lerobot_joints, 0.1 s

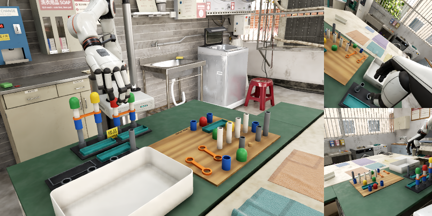R joints 30 9 98 18 57 -74, 617 -196 1069, 0 2 -100, 98 21 1, 48, tips 22 32 176, 34 101 178, 9 101 178, -14 57 94, -30 56 84. Torso joints 478. Base. Camera 1417 -451 1317, -82 46 -34, 50 86 -6
{"j1.pos": 30.2, "j2.pos": 8.7, "j3.pos": 98.3, "j4.pos": 18.4, "j5.pos": 57.4, "j6.pos": -74.1, "grip.pos": 35, "thumb_x.pos": 21.5, "thumb_y.pos": 31.7, "thumb_z.pos": 176.2, "index_x.pos": 33.8, "index_y.pos": 100.9, "index_z.pos": 177.9, "middle_x.pos": 8.8, "middle_y.pos": 101.3, "middle_z.pos": 178.2, "ring_x.pos": -14.3, "ring_y.pos": 56.8, "ring_z.pos": 93.6, "little_x.pos": -30.2, "little_y.pos": 55.8, "little_z.pos": 84.3, "t1.pos": 477.6, "forward.pos": 0.0, "left.pos": 0.0, "turn_left.pos": 0.0}

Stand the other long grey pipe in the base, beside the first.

{"j1.pos": 28.5, "j2.pos": 7.4, "j3.pos": 92.6, "j4.pos": 13.1, "j5.pos": 64.3, "j6.pos": -70.1, "grip.pos": 35, "thumb_x.pos": 21.6, "thumb_y.pos": 31.8, "thumb_z.pos": 176.3, "index_x.pos": 34.0, "index_y.pos": 101.1, "index_z.pos": 177.9, "middle_x.pos": 8.8, "middle_y.pos": 101.3, "middle_z.pos": 178.2, "ring_x.pos": -14.5, "ring_y.pos": 57.5, "ring_z.pos": 93.1, "little_x.pos": -30.3, "little_y.pos": 55.9, "little_z.pos": 83.8, "t1.pos": 477.7, "forward.pos": -0.1, "left.pos": 0.0, "turn_left.pos": 0.0}
